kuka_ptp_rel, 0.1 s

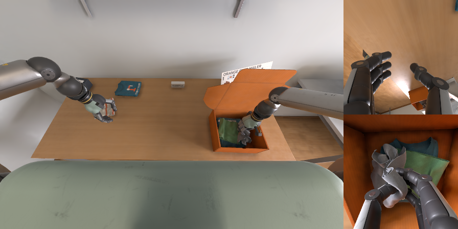R joints 87 69 -123 97 -60 -2 27, 398 -456 926, -11 1 -99, 0 100 1, 0, tips 0 -8 145, 23 -2 144, 0 10 149, -23 -4 145. L joints 98 74 -109 118 -69 3 -77, 437 336 1074, 5 -20 -98, 86 -48 15, 39, tips 0 29 145, 23 -28 147, 0 -28 147, -23 -28 147. Torso joints 911. Base. Head 0 60. Camera 121 0 1620, 49 0 -87, 0 -100 0

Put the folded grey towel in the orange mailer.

R: PTP_REL {A1 -0.93, A2 0.21, A3 0.07, A4 0.59, A5 1.85, A6 -0.67, A7 0.07}
L: GRIP(39.0)
